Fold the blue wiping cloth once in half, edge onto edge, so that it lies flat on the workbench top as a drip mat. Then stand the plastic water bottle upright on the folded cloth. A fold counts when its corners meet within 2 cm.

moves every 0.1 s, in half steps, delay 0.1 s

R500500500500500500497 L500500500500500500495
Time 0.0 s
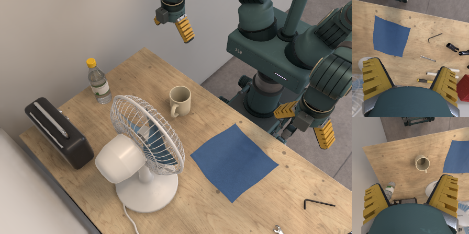C556 R491662438500600500572500431087e529600512 L570661346500600500572500431087e625606409

R505508491500508500500 L498508499500506500500
R515522479500518500490 L494522498500518500485
R527542460500532500500 L488542495500532500500
R537558442500546500491 L484558492500544500477
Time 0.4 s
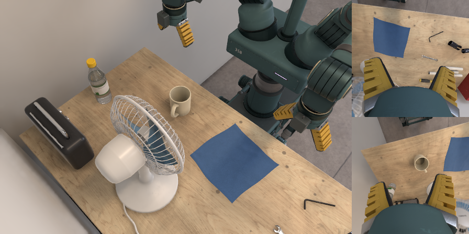C556 R493664435500600500566500425078e529600510 L569664345500600500566500425078e625606408

R542568433500554500500 L481568492500552500500
R543570432500554500492 L481570492500554500489
R544570433500556500500 L481568495500552500500
R546570434499556502492 L481566495500552500488
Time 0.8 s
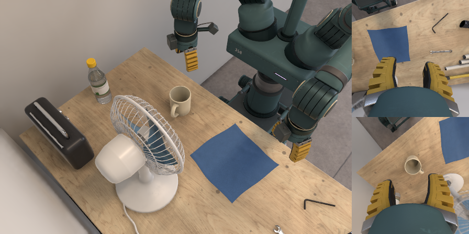C556 R501678422500600501534501406064e528603499 L565678344500600500535500406054e622610404

R546570431499558502500 L481568495500554500500
R546570431498556499491 L483568496500554500492
R544568433498556499500 L480568499499554502500
R542566436499556502492 L482568500499554502500
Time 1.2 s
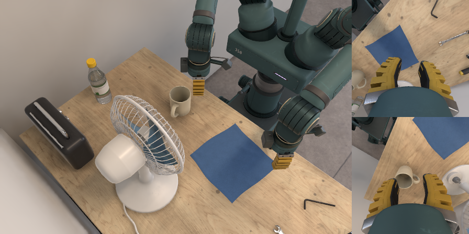C556 R511693408501600501494501400050e530608483 L561692343501600500497500400038e619615398

R541566438499558502500 L482570503500554500500
R537564442500556500493 L483570502500552500500
R534564445498556499500 L481572505500554500500
R532560446497552500500 L481570505500554500500
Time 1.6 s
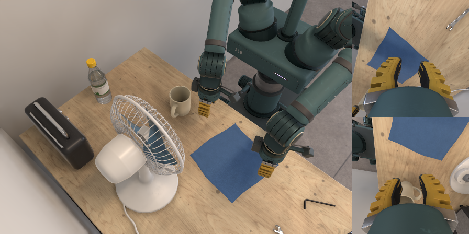C556 R519706395500600501455501411038e536615468 L557707343500600500460500409037e616621393

R531564443499550502500 L482572506500554500500
R533572441500544500500 L484570507500552500500
R527568448500536500500 L486560507499544502500
R516550464499528502500 L489542507499532502500
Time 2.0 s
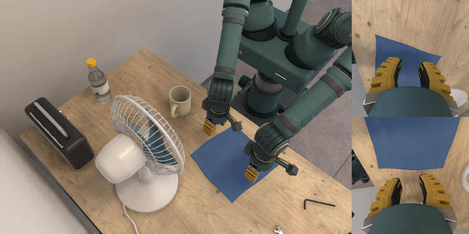C556 R525721383500600501428501431038e542626454 L554721345501600500428501430037e613629388

R508526481497518500500 L493522505500520500500
R504510493 L497508503
hold
hold
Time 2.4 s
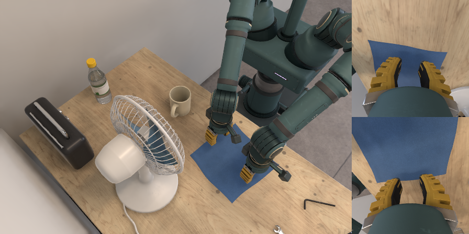C556 R527726379500600500421500439038e544632449 L553726345500600500420500440037e612632386

hold
R500510500 L502508501
R500524500 L502522501
R502540501502500501500 L501538498
R502548501 L503548497500498500500
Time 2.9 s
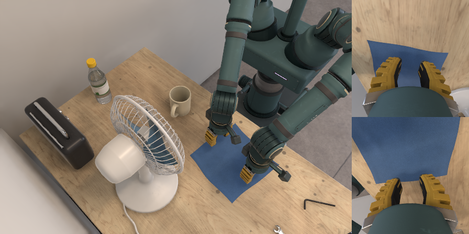C556 R527728379500600500421500439038e544633448 L553728346500600500420500439037e611633385

R502548501 L503548500
R497538500 L502538501
R500526500 L500524500
R500514500 L500514500
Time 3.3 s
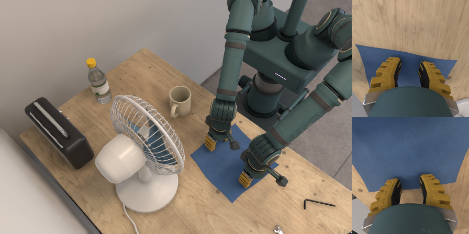C556 R527737379500600500421500439038e544638445 L553737345500600500421500439037e609637383

R500508500 L500508500
L500506500
R500508500501500498497 L500508500
hold
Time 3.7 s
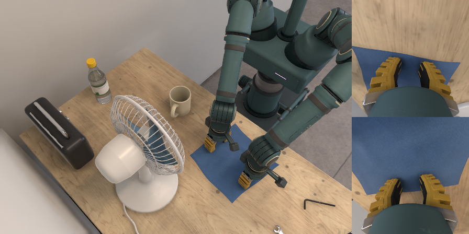C556 R527738379500600500421500439038e544639445 L553739345500600500421500439037e609639383

hold
R500506500500500500500
L500508500502500501500
hold
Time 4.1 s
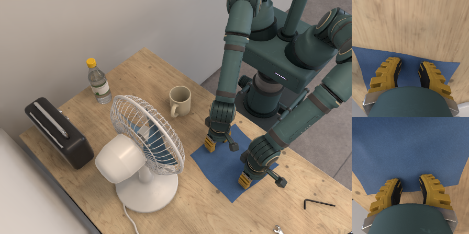C556 R527738379500600500421500439038e544639445 L553739345500600500421500439038e609639383

hold
R500508500500500500490 L500508500500500500490
R500510500500500500490 L500510500500500500490
R500510500500500500490 L500510500500500500490
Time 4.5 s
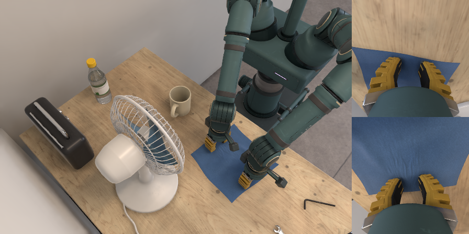C556 R527738379500600500421500439030e544639445 L553739345500600500421500439038e609639383

R499510502503500500490
R499510502503500500490 L498510499500500500490
R500510500500500500490 L498510499500500500490
R500510500500500500490 L500508500500500500490
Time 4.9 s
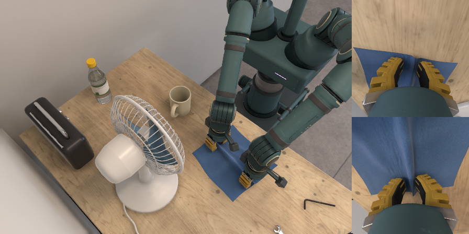C556 R527739379500600500421500439022e544640445 L553739345500600500421499438030e609639383

R500508500500500500490 L500508500502500501490
R500508500501500498490 L500508500503502500490
L500508500501502498490
L500508500500500500492
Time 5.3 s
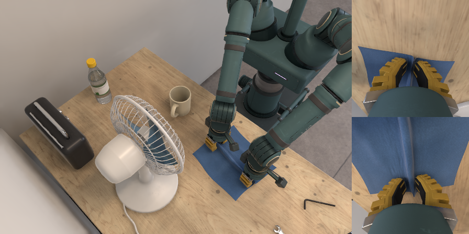C556 R527739379500600500421500439022e544639445 L553739345499600500421499438016e609639383

L500506500500500500494
R499508502502500501492
R499508502502500501492
R500506500500500500500 L500506500
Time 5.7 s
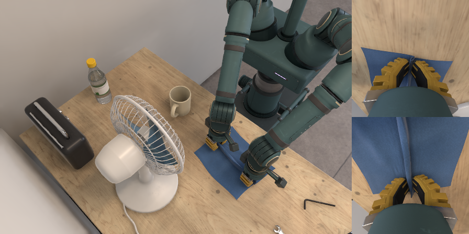C556 R527739379500600500421500439006e544640445 L553739345500600500421500439006e609639383

hold
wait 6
R500504500500500500506 L500504500500500500506
R500502500 L500502500
hold
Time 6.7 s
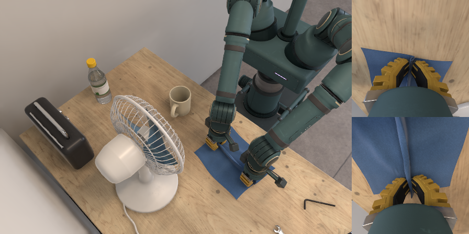C556 R527739379500600500421500439006e544639445 L553739346500600500421500439006e609639383

hold
L500502500
hold
hold
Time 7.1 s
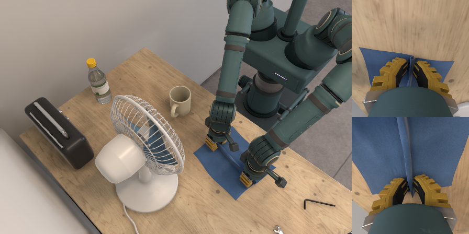C556 R527739379500600500421500439014e544639445 L553739345500600500421499439013e609638383

hold
R500502503501500498493 L500502500500500500493
R500502503501500498493 L500500500500500500493
R499502502500500500493 L500500500500500500493
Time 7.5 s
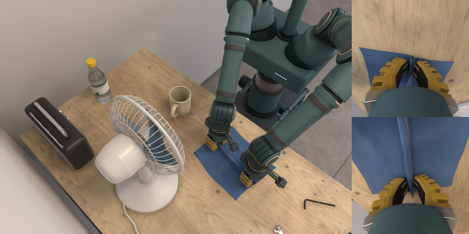C556 R527739379500600500421500439014e544639445 L553739345500600500421499439013e609638383

R500502500
R500502500500500500494
R500500500
hold
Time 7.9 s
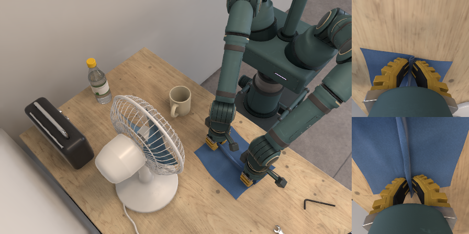C556 R527739379500600500421500439008e544639445 L553739345500600500421499439007e609638383

hold
hold
hold
R494486495499500504500 L494486495499500504500
R488470490496500507500 L488470490496500507500
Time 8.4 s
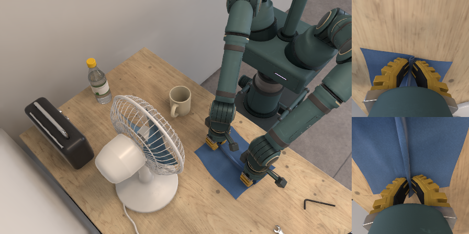C556 R527739380500600500421500439005e544639445 L553739345500600500421499439007e609638383

R478446482491500511500 L478448482492500509500
R471434479490500512500 L471434479491500511493
R468432476491500511500 L468430476491500511500
R480458484495500506500 L480456484494500508500
